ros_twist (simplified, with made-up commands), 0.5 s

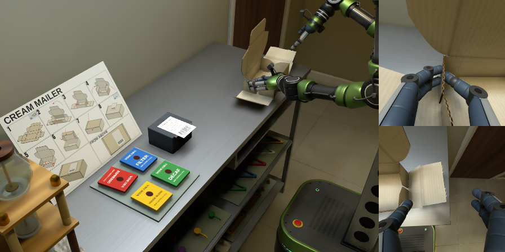R 422 -236 139, 55 -10 -83, 7 -98 16, 109, tips 0 -64 146, 12 63 147, -12 63 147. L 483 91 50, 93 -1 -37, 0 -100 3, 0, tips 0 8 144, 12 -5 147, -12 -6 145. Base. Camera -122 1429 891, 46 -66 -59, -82 -57 0

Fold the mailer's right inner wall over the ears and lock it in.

right_twist: {linear: {x: 0.148, y: -0.130, z: -0.084}, angular: {x: 0.13, y: -0.16, z: 0.46}}
right_gripper: {position: 0.110}
right_thumb: {thumb_x: 0.000, thumb_y: 0.000, thumb_z: 0.000}
right_index: {index_x: 0.000, index_y: 0.000, index_z: 0.000}
right_middle: {middle_x: 0.000, middle_y: 0.000, middle_z: 0.000}
left_twist: {linear: {x: 0.000, y: 0.000, z: 0.000}, angular: {x: 0.00, y: 0.00, z: 0.00}}
left_gripper: {position: 0.000}
left_thumb: {thumb_x: 0.000, thumb_y: 0.000, thumb_z: 0.000}
left_index: {index_x: 0.000, index_y: 0.000, index_z: 0.000}
left_middle: {middle_x: 0.000, middle_y: 0.000, middle_z: 0.000}
cmd_vel: {linear: {x: 0.000, y: 0.000}, angular: {z: 0.000}}
